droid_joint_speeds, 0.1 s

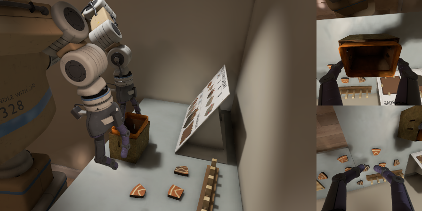R joints 132 26 -109 105 -72 20 104, 438 -183 163, 23 9 -97, 38 91 17, 21, tips 0 -19 146, 0 18 146. L joints 129 -2 -114 89 -66 28 77, 425 66 120, 14 1 -99, 23 97 4, 125, tips 0 74 146, 0 -68 146. Torso joints 389. Base. Camera 536 -590 495, -3 91 -41, 100 5 6

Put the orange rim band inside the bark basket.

[0.00, 0.00, 0.00, 0.00, 0.00, 0.00, 0.00, 0.83, 0.000, 0.000, 0.000, 0.000, 0.000, 0.000, -0.01, 0.09, 0.04, 0.16, 0.04, -0.13, 0.09, 0.13, 0.000, 0.000, 0.000, 0.000, 0.000, 0.000, 0.000, 0.000, 0.000, 0.00]
